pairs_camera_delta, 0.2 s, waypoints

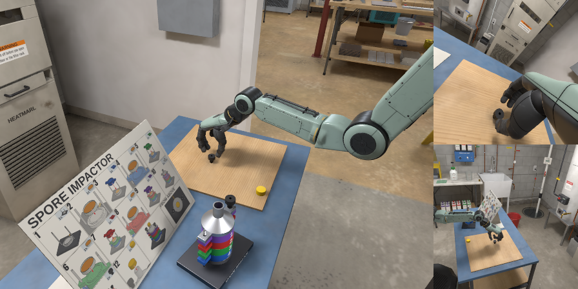R -17 19 1129, -3 82 57, -77 -38 52, 39, tips 19 27 149, 31 85 150, 8 85 150, -13 49 80. Base. Camera 1520, 3 -82 -57

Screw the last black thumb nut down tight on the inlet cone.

position x=-1 y=+5 z=+3 grip=+1 thumb thumb_x=+0 thumb_y=+0 thumb_z=+0 index index_x=+0 index_y=+0 index_z=+0 ring ring_x=+0 ring_y=+0 ring_z=-1 | base forward=+0 left=+0 turn_left=+0.0
